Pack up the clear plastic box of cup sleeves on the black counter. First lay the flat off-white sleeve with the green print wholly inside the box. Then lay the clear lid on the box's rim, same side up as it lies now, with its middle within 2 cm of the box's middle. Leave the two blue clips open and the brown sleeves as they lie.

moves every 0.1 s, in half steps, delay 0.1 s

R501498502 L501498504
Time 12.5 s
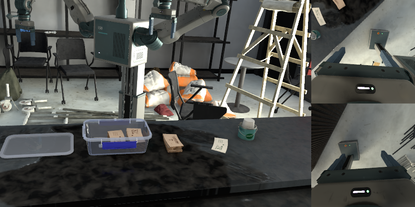C521 R323594692500600500414500552110e341490767 L515558627499600500414500552110e589518677

R501492502 L501492502
R501480502e499482498 L501480502e498480501
R501460504e500464500 L501460502e498460501
R500442504e501448502 L501442504e497444503
R501434504e503442503 L501432504e495432508
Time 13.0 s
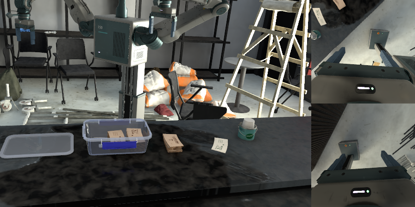C521 R323590692500600500414500552110e342486767 L515554627499600500414500552110e588513678

R501434504e504442500 L500434504e494434507
R501438504e502442499 L500438504e497438503
R501442502e499442498 L500442504e500442500
R501450502e496446495 L501450502e504450492
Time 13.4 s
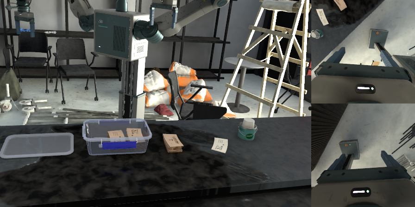C521 R323580693500600500414500552110e342476767 L515544627499600500415500552110e588503679

R501464502e492456495 L501464502e508468486
R501480502
hold
hold
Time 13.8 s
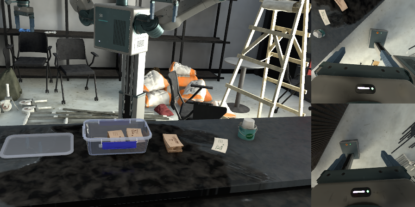C521 R323575692500600500414500552110e341471767 L514539627499600500415500552110e589499677

hold
hold
L480508475502486510486
L457520443505472519500
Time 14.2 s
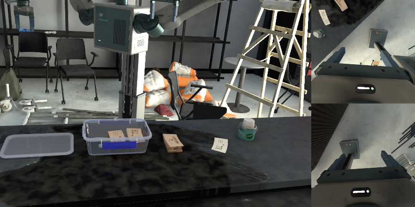C521 R323575692500600500414500552110e341471767 L514539627499600500414499551110e589499676

L435536407509456531500
L422550384511446536500
L418560371513438540500
L419568368513434540500
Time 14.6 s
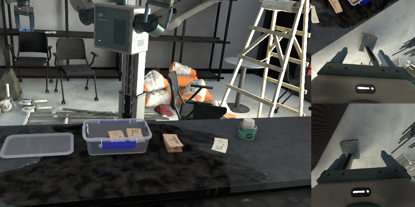C521 R322575692500600500414500552110e341471766 L503546610480598503405480526096e585498664

L426572372515432539500
L432576376515432539500
L440582379515432541500
L446586379515432541500
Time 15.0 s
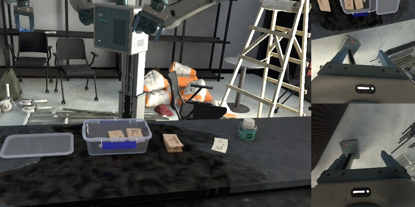C521 R323575692500600500414500552110e341471767 L491558589459591501409459488096e581502650

L455590380515432541500
L462592382515430539500
L471592387515430539500
L480592394513430540500
